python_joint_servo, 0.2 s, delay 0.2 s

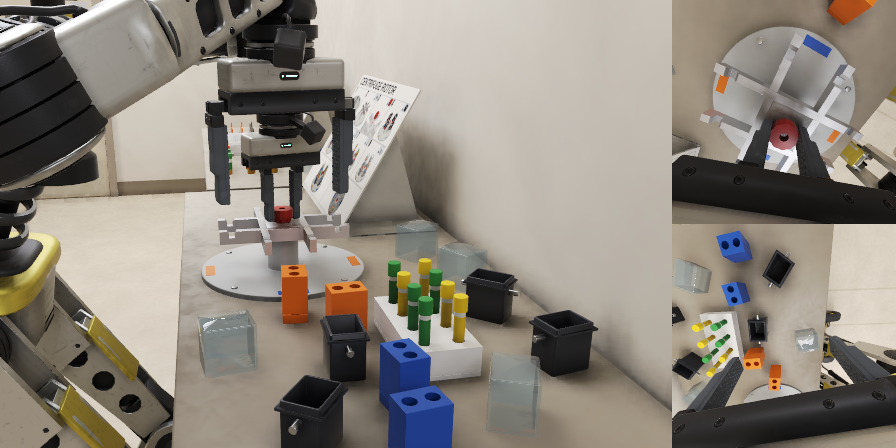R joints 76 81 -51 129 -75 111 -51, 300 -320 220, 0 0 -100, -98 -20 0, 110. L joints 98 23 -102 116 -87 79 -164, 339 38 97, 0 0 -100, -97 -24 0, 31. Torso joints 331. Base. Camera 225 -960 367, 19 94 -28, 98 -20 0
right.servo_j([1.326, 1.408, -0.889, 2.251, -1.312, 1.934, -0.893])
right.gripper.move(0.110)
left.servo_j([1.711, 0.407, -1.780, 2.030, -1.522, 1.375, -2.869])
left.gripper.move(0.031)
torso.move(0.331)
base.move(0.000, 0.000, 0.000)

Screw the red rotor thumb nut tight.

left.gripper.move(0.042)
